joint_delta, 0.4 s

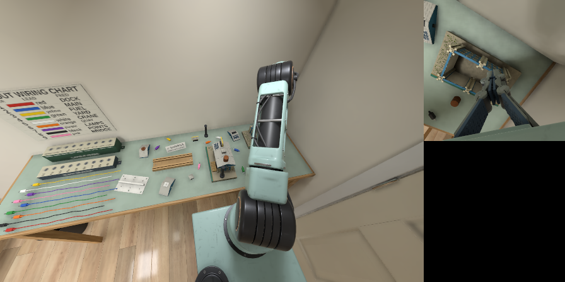R joints 21 62 -26 61 26 62 -91, 569 -360 110, 1 0 -100, 70 -72 0, 0. Torso joints 411. Base. Head -11 52. Camera -7 120 740, 60 -12 -79, -20 -98 0

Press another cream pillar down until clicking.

R465478505563498462514500 B500500500
